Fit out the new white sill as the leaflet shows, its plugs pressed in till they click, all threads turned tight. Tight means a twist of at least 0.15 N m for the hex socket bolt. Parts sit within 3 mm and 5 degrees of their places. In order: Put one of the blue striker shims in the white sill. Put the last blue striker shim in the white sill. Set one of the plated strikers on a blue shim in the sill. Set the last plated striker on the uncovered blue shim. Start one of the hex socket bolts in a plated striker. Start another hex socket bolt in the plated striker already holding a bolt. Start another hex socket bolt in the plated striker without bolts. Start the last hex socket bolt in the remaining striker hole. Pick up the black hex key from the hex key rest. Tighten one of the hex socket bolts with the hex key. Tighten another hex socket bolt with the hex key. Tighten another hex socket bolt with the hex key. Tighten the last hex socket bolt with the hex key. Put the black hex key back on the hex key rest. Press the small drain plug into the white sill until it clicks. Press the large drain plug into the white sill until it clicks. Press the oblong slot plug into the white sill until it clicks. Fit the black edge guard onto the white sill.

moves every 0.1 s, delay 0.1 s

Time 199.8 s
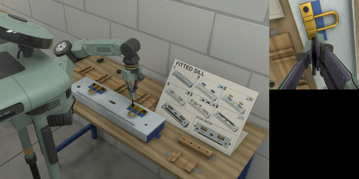C536 R498710529505600493418500443005e415674568

R499500500500520500500e499494498
R499500500500522500500
R499500500500517500500
R499500500500510501500
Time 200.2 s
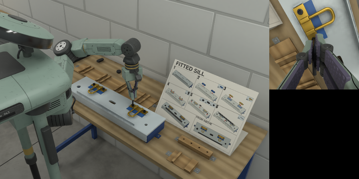C536 R498710529504600492407501464005e415673567

R500500500499505501500
hold
hold
R500500500500493501500
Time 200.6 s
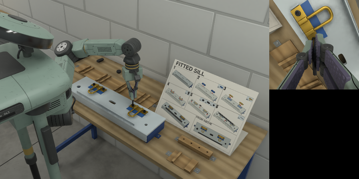C536 R498710529503600492405501469005e416674568

R500500500500486501500
R500500500500488500500
hold
hold
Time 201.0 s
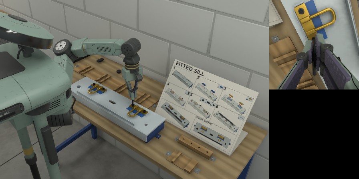C536 R498710529504600492410501457005e415672567

R499490500499499501500
R498482501499496501500
R495481504500488502500e494481493
R492488507500477502500
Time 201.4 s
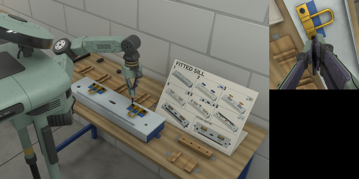C536 R498705529503600492412499453005e415671566

R488493511500464503500
R484496515500453505500
R481496516500447505500e476486490
R481497516500446505500e477489490
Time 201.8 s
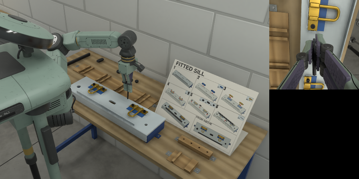C536 R492702534502600494450495413005e407661562

R481498516501446505500e480496493
R481497516501446505500e481495492
R481497517502446505500e482498494
R481497517502446505500e483498494
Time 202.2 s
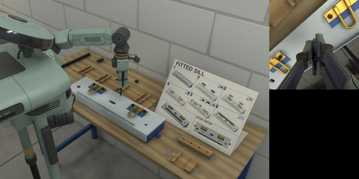C536 R484701541500600495526495404005e398659559

R481497516502445504500e482496492
R481497516503446504500e482495491
R481497516503446503500e483496491
R481497517503445503500e485503495
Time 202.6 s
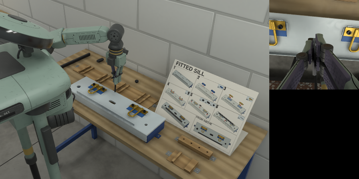C536 R476700548497600498586501450005e391657556

R481497516503446503500e487507498
R481497516504446503500e488509499
R480497516504445503500e487502494
R481497516504446502500e487499492
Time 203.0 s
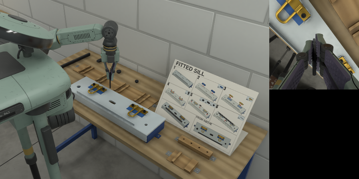C536 R468699555495600500596505526005e384660554

R481497516505446502500e488501494
R482497516505448502500e489505497
R484498514505454502500e491502496
R487499511504464501500e492499495
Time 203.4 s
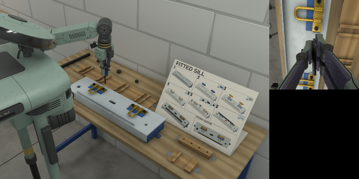C536 R461698561492600501552503585005e379661552

R492503506503477501500e494499496
R497506503501489500500
R499506501
hold
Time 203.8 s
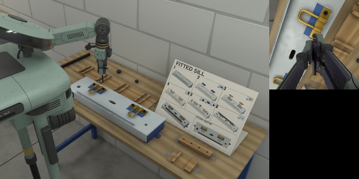C536 R458699564491600502525500597005e376661550

hold
hold
R501507500
R501515499500501500500
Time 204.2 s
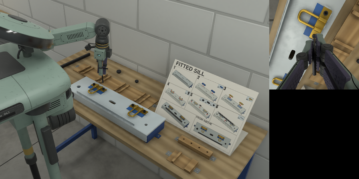C536 R458699564491600502525500597005e376661550

R500518499
R500517500500501500500
R500515500
R500511500
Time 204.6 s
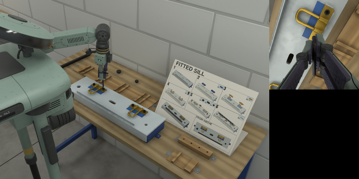C536 R458707564491600502527500596005e375664551

R500506500
R500502500
hold
hold
R501500500500516500500e499493496
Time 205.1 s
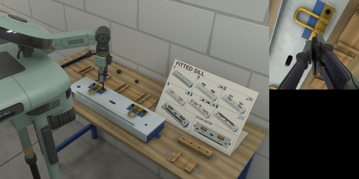C536 R458709564491600502527500596005e375665551

R501499501500532501500
R501499501501546501500
R501500501500554500500e496514504
R502500501500558499500e493511500
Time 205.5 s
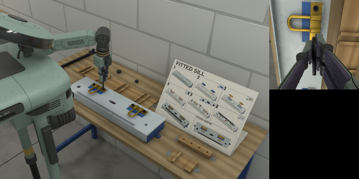C536 R458709564492599507569500572005e375666552

R502500501500560499500e491505496
R502500500500560500500e492508498
R502500500500559500500e492507497
R502500500500560500500e492507497
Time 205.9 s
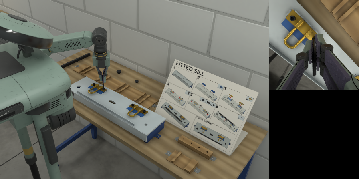C536 R459709564500599510600500496005e372669551

R502500499499559500500e493508498
R502500499500559500500e494506498
R502500498500560499500e496510500
R501500498500559499500e497507500
